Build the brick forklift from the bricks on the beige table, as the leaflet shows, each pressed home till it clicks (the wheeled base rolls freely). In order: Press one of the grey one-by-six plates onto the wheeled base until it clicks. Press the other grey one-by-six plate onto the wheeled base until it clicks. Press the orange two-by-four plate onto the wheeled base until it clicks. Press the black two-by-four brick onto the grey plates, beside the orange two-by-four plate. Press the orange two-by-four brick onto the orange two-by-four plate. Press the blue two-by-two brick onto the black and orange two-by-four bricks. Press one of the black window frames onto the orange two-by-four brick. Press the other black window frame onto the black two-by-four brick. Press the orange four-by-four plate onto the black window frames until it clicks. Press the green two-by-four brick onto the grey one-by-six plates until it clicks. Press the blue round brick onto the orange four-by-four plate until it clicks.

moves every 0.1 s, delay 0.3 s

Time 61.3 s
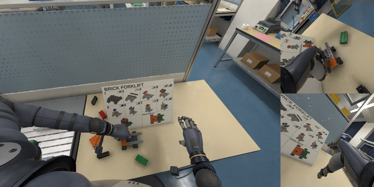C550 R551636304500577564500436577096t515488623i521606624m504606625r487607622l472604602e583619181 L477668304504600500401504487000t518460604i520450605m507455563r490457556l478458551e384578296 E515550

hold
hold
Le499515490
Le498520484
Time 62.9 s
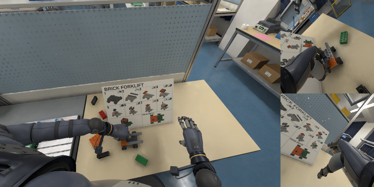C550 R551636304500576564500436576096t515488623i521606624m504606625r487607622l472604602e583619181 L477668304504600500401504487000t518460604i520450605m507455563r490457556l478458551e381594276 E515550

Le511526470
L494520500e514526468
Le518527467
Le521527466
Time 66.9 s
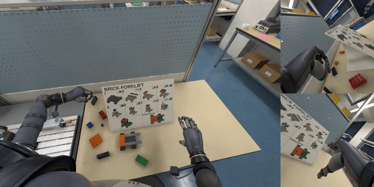C550 R551635303500577564500436577096t515488623i521606624m504606625r487607622l472604602e583619180 L425638361552579533435561456000t517460606i520449608m507456567r490458560l478460555e395614262 E515550

L501503514
L501501505
hold
hold
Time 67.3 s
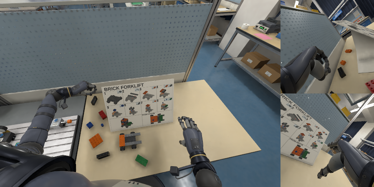C550 R551635303500577564500436577096t515488623i521606624m504606625r487607622l472604602e583619180 L426640374553577536437564457000t517460606i520449608m507456567r490458560l478460555e398614273 E515550

hold
hold
Lt500499499i500501500m500500501
L500500500t500504506i499493508m499501507
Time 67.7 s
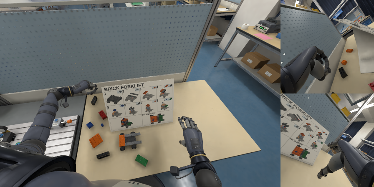C550 R551635303500577564500436577096t515488623i521606624m504606625r487607622l472604602e583619180 L426640374553577536437564457000t517460606i520449608m507456567r490458560l478460555e398614273 E515550

Lt500520516i498474518m498499526r500501501l501500501
Lt497540518i501457517m498471550r500501503l501500502
Lt497543509i502459506m499444547r500502503l500501504
Lt500528501i505474497m501448526r500501503l500501504
Lt500513498i504488497m501471505r500500502
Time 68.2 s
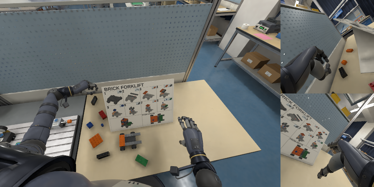C550 R551635303500577564500436577096t515488623i521606624m504606625r487607622l472604602e583619180 L426641375553577536437564457030t517482623i518420627m505453600r490459562l479460556e398614273 E515550

Lt500506499m501485500r500500502
hold
Lr500500501
L502499501t500491501i500506501m500507499
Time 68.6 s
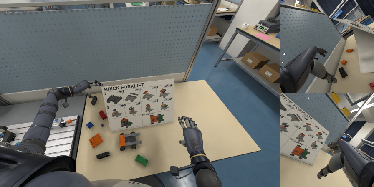C550 R551635303500577564500436577096t515488623i521606624m504606625r487607622l472604602e583619180 L426641375553577536437564457096t515510624i523394624m506401626r490460565l479461559e398614273 E515550

L510497503500501501500i500512501m500512499
L520495505499502504500t500492501i500507501m500511500
L528495509497504509500t500494500i501505500
L529500512495506513500t500495500i500502500
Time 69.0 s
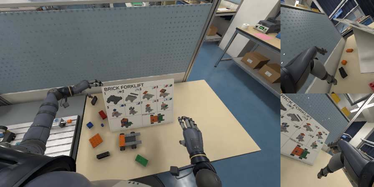C550 R551635303500577564500436577096t515488623i521606624m504606625r487607622l472604602e583619180 L428640375553577536436564457088t515505624i523401625m506402625r490460566l479461560e399614274 E515550

L520510513493506515500t500499500i501500500
L508520513492505515500t499500500i500502500
L495531513490503514500t499500500i500502500
L487537513488499513500t500499500
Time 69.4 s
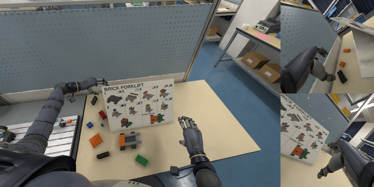C550 R551635303500577564500436577096t515488623i521606624m504606625r487607622l472604602e583619180 L438640379543586528424551459078t515499624i524406625m506407625r490460566l479461560e399610282 E515550

L487537512488495512500
L491531510489493510500
L499519507491493507500
L505509506494493505500
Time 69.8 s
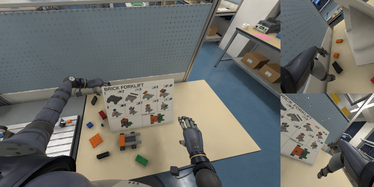C550 R551635303500577564500436577096t515488623i521606624m504606625r487607622l472604602e583619180 L434657384522597510416524452077t515499624i524407625m506407625r490460566l479461560e404606293 E515550

L507506505496493505500
L508505504496494505500
L511503504496494504500
L515501504497494503500
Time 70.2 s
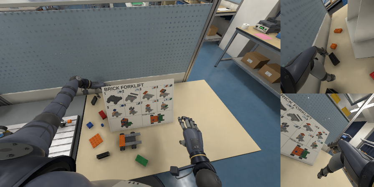C550 R551635303500577564500436577096t515488623i521606624m504606625r487607622l472604602e583619180 L434663387513599501420511441077t515499624i524407625m506407625r490460566l479461560e407605298 E515550

L516500504498495503500
L514500503498496503500
L511501502499497502500
L508502501499498501500
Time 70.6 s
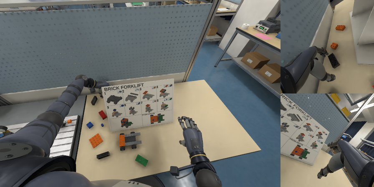C550 R551635303500577564500436577096t515488623i521606624m504606625r487607622l472604602e583619180 L440664388508600497425503434077t515499624i524407625m506407625r490460566l479461560e410605299 E515550

L506503501499499501500
L505502501
L503501500
hold
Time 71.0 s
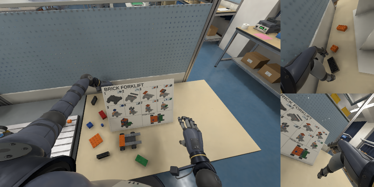C550 R551635303500577564500436577096t515488623i521606624m504606625r487607622l472604602e583619180 L444665389506600495427501432077t515499624i524407625m506407625r490460566l479461560e412606300 E515550

hold
hold
hold
L500508500
L500515499t500496500i500504500m501504500
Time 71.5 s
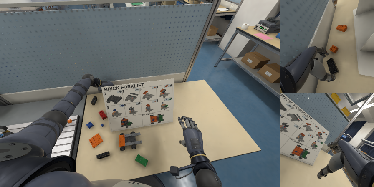C550 R551635303500577564500436577096t515488623i521606624m504606625r487607622l472604602e583619180 L445665389505600495427500432077t515499624i524407625m506407625r490460566l479461560e412606300 E515550

L500516499t500495500i500505500m501505500
L499512500t500495500i500505500m500505500
L500506500t500495500i500505500m500505500
Lt500495500i500505500m500505500
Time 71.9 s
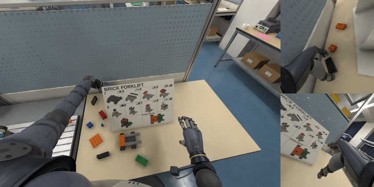C550 R551635303500577564500436577096t515488623i521606624m504606625r487607622l472604602e583619180 L444670389505600495427500432070t515496624i524411625m507411625r490460566l479461560e414607301 E515550

Lt500495500i500505500m500505500
L500500500t500501500i500501500m500501500
Lt500496500i500501500m500501499
Lt501490500i500503500m500503499r500499498l500500498
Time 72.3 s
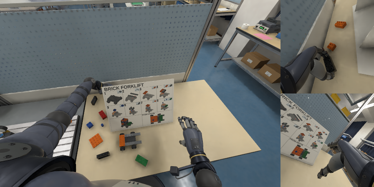C550 R551635303500577564500436577096t515488623i521606624m504606625r487607622l472604602e583619180 L444672389505600495427500432061t515492624i524416625m506416626r490460566l479461560e415607301 E515550

Lt501486499i500505500m500505499r500500497l501500497
Lt501488500r500500497
Lt500488499i499507499m500507499r500500497l501499497
Lr500500497
L500499500i499507500r500500497l500500498
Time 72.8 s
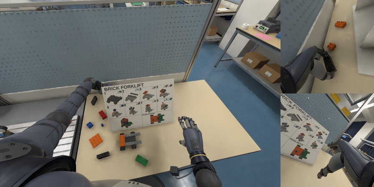C550 R551635303500577564500436577096t515488623i521606624m504606625r487607622l472604602e583619180 L444672389505600495427500432059t515490624i524416625m507416625r490460563l479461557e415607301 E515550

L497491499i500506500r500500497l500500498
L493483498
L483477495r500499497l500499498e479492493
L473475491500499500500
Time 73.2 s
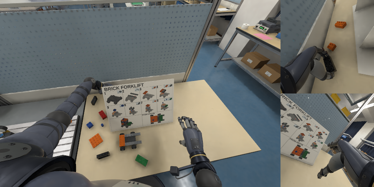C550 R551635303500577564500436577096t515488623i521606624m504606625r487607622l472604602e583619180 L444670389505600495427500432059t515491624i524416625m507416625r490460560l479460554e414607300 E515550

L465475485500498500500
L462477478500497500500i499506500r499499499l500499499
L464482469500494500500
L468487462499490499500
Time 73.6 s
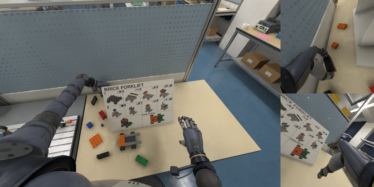C550 R551635303500577564500436577096t515488623i521606624m504606625r487607622l472604602e583619180 L433660385505600495428500431059t515491624i524416625m507416625r490459557l479459552e402603295 E515550

L473490456499486499500r500498499
L479492453500483500500
L489494453500483500500
L497495453499483500500
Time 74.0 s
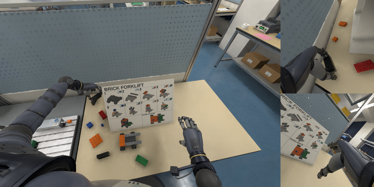C550 R551635303500577564500436577096t515488623i521606624m504606625r487607622l472604602e583619180 L418653366506600496442500419059t515490624i524416625m507416625r490457556l478458551e385598276 E515550

L503496455499482500500e489492455
L508497457499482499500e501508453
L511498458499482499500
L513499458499482500500
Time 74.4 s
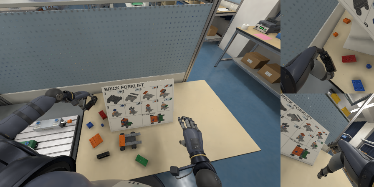C550 R551635303500577564500436577096t515488623i521606624m504606625r487607622l472604602e583619180 L417650347507600498466501406059t515490624i524416625m507416625r490457556l478458551e374590255 E515550

L518499458499482501500
L523500458499483501500
L531501462499486500500
L539501467499489500500
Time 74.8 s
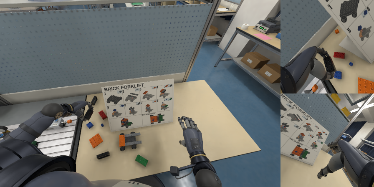C550 R551636303500577564500436577096t515488623i521606624m504606625r487607622l472604602e583619180 L423649331507600500489501401059t515490624i524416625m507416625r490457556l478458551e381599234 E515550

L545501473499492500500
L547501478499494500500
L549500481499495500500t502488500m499506500
L550500483500496500500
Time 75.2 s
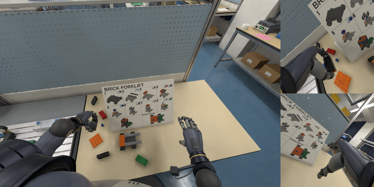C550 R551636303500577564500436577096t515488623i521606624m504606625r487607622l472604602e583619180 L438649316507600501507500400059t515490624i524416625m507416625r490457556l478458551e396610222 E515550

L550500484500497500500
L550500485e541519499
L548504487e529515506
L543509490t500488499e519511510
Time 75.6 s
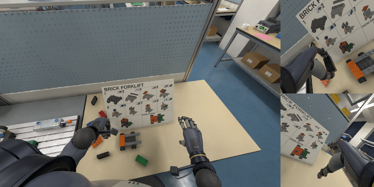C550 R551636303500577564500436577096t515488623i521606624m504606625r487607622l472604602e583619180 L460649308507600501514500401059t516491625i523416625m506417626r490457556l478458551e415622219 E515550

L533514493e511507510
L523518495499500499500e501504512
L513518498e496502509
L505514500e497500503
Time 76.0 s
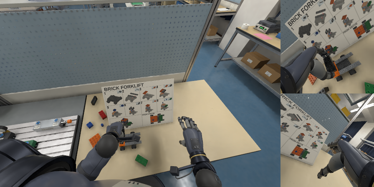C550 R551635303500577564500436577096t515488623i521606624m504606625r487607622l472604602e583619180 L480654303507600501514500401059t516491625i523416625m506417626r490457556l478458551e424627222 E515550

L501508500t499488499e499500500
Le499500500
hold
hold
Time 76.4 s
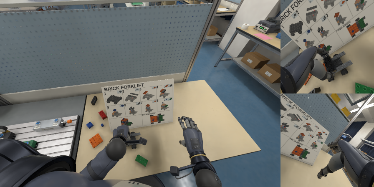C550 R551635303500577564500436577096t515488623i521606624m504606625r487607622l472604602e583619180 L482659303507600500514499401059t515491625i523416625m506416626r490457556l478458551e424627224 E515550

hold
L499504500500500501500
L498507501500501502500
L499505501
L499503500
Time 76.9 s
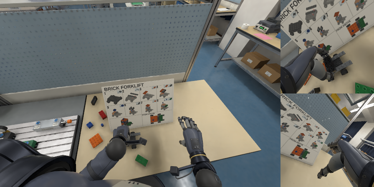C550 R551635303500577564500436577096t515488623i521606624m504606625r487607622l472604602e583619180 L482659303507600500514499401059t514491624i523416625m506416626r490457556l478458551e423627224 E515550

L500503500
L500503500
hold
hold
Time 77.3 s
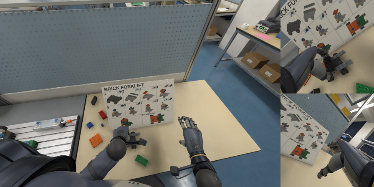C550 R551635303500577564500436577096t515488623i521606624m504606625r487607622l472604602e583619180 L482661303506600500513500401059t514491624i523416625m506416626r490457556l478458551e423627224 E515550

hold
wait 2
L500503500t501479497i500510499m500509498r500500501
L500505500t502468494i499515498m500515497
L499507500t502467494i499516499m500515497
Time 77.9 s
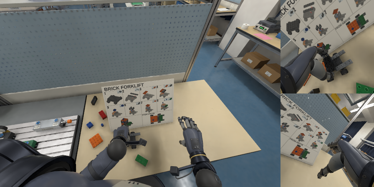C550 R551635303500577564500436577096t515488623i521606624m504606625r487607622l472604602e583619180 L482661303506600501513500401059t514491624i523417625m506417626r490457556l478458551e423627224 E515550

L499508500t502466493i499517498m500516497r500500499
L499508500
L499508500
L499509500
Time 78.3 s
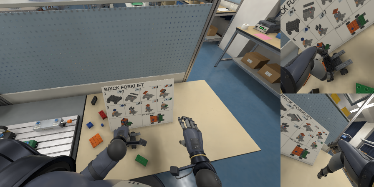C550 R551635304500577564500436577096t515488623i521606624m504606625r487607622l472604602e583619180 L482663303506600501513500401058t515490624i524417625m506417625r490457557l478458551e423627224 E515550

hold
hold
hold
hold
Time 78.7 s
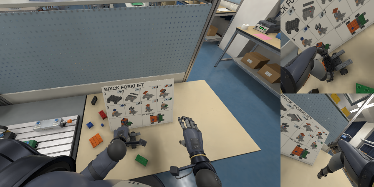C550 R551635304500577564500436577096t515488623i521606624m504606625r487607622l472604602e583619180 L482663304506600501513500401057t515490624i524418625m506418625r490457556l478458551e423627224 E515550

L499505499t501482499i499508500m500508499
L499503499t500499500i500500501m500501500
L500502500t500502500i500499500m500499500
L500500500t500502500i500498500m500498500
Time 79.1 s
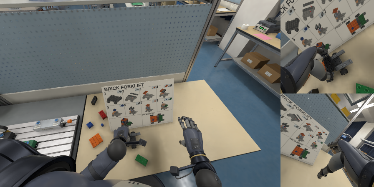C550 R551635304500577564500436577096t515488623i521606624m504606625r487607622l472604602e583619180 L482663303506600501513500401059t515491624i524417625m507417625r490457556l478458551e423627224 E515550

Lt500503500i500497500m500497500
Lt500507500i500492500m500492500r500501502l500501501
Lr500503503l500501504
Lt500503500m500496500r500502506l500501503
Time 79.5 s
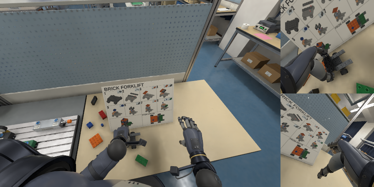C550 R551635303500577564500436577096t515488623i521606624m504606625r487607622l472604602e583619180 L482663303506600500513500401066t515494624i524414626m507414625r490457556l478459551e423627224 E515550

Li500499500r500501504l501501505
Ll501501504
Lt500499500r500500502l501501504
Lr500500502l500500502
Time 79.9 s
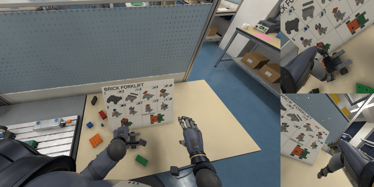C550 R551635303500577564500436577096t515488623i521606624m504606625r487607622l472604602e583619180 L482663303506600500513500401076t515499624i524408626m507408625r490460562l478460556e423627224 E515550

L500499500r500500502
L500492500r500500502l500500501
L501484500r500500502
L502475500501500500500e504503505
L504470502503500501500e506505509
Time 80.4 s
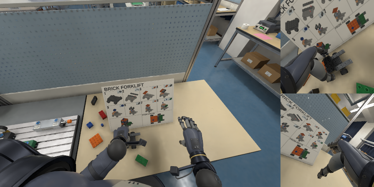C550 R551635303500577564500436577096t515488623i521606624m504606625r487607622l472604602e583619180 L482662303505600500513500401075t515498624i524408626m507408625r490460564l478461559e423627224 E515550

L510470506507499503500e507507519
L515474509511498505500e511509522
L516481511512499505500e514508517
L515487509510499504500e511506516
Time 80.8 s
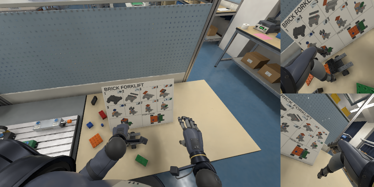C550 R551635303500577564500436577096t515488623i521606624m504606625r487607622l472604602e583619180 L483651304504600504513503401075t515498624i524408626m507408625r490460566l479461560e426629229 E515550

L509493505506499503500e505503512
hold
hold
hold
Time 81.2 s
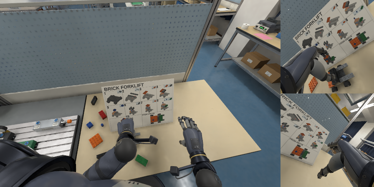C550 R551635303500577564500436577096t515488623i521606624m504606625r487607622l472604602e583619180 L489643308497598521515521403075t515498624i524408626m507408625r490460566l479461560e430632236 E515550

hold
B500500503
B500500507
B500500513
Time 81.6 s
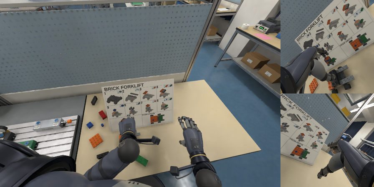C550 R551635303500577564500436577096t515488623i521606624m504606625r487607622l472604602e583619180 L489643309497598521515521403075t515498624i524408626m507408625r490460566l479461560e430632236 E515550

B499500519
B499500524
B499500529
L499499500 B499500534
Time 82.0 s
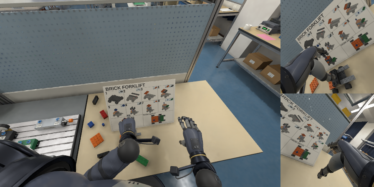C550 R551635303500577564500436577096t515488623i521606624m504606625r487607622l472604602e583619180 L489643309497598521515521403075t515498624i524408626m507408625r490460566l479461560e430632235 E515550

R499500501 B499500538
B498500543
B498500548
B498500552
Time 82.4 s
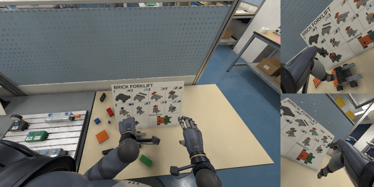C550 R551635304500577564500436577096t515488623i521606624m504606625r487607622l472604602e583619180 L489643309497598521515521403075t515498624i524408626m507408625r490460566l479461560e430632236 E515550

B498500556
B498500560
B498500564
B497500567
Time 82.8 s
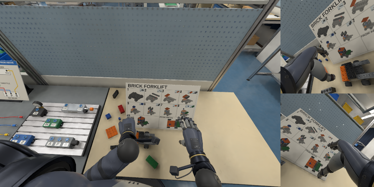C550 R551635304500577564500436577096t515488623i521606624m504606625r487607622l472604602e584619182 L489643309497598521515521403075t515498624i524408626m507408625r490460566l479461560e430632234 E515550

B497500570
L499500499 B497500573
B497500576
B497500578
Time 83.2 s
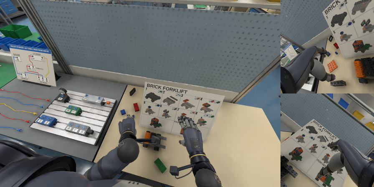C550 R551635304500577564500436577096t515488623i521606624m504606625r487607622l472604602e584619182 L489643308497598521515521403075t515498624i524408626m507408625r490460566l479461560e429632233 E515550

B497500580
B497500582
B497500584
R499500500 B497500585
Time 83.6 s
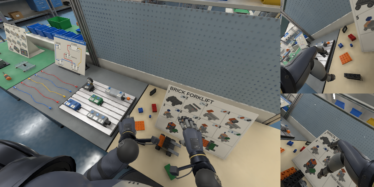C550 R551635304500577564500436577096t515488623i521606624m504606625r487607622l472604602e584619182 L489643308497598521515521403075t515498624i524408626m507408625r490460566l479461560e429632233 E515550

B497500586
B497500586
B497500586
B497500586
